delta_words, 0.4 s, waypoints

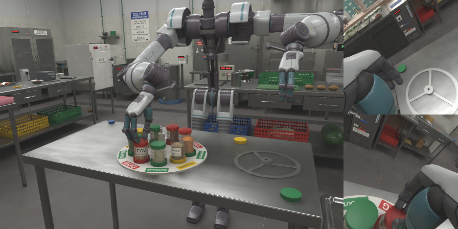R -130 335 957, 1 100 -1, -70 0 -72, 19, tips 21 38 153, 30 78 154, 6 78 154. L 430 197 1002, -1 100 -1, 37 1 93, 75, tips 21 -10 153, 30 -106 155, 6 -106 155. Base. Camera 445, -1 25 97, 100 3 0

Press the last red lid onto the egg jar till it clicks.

R left 1 down 16 away 1 tipaway 0 close 16t501507498i500495499m500498499 L left 1 down 1 near 2 tipaway 0 open 1t499500500i500499500m500500500 B500500500
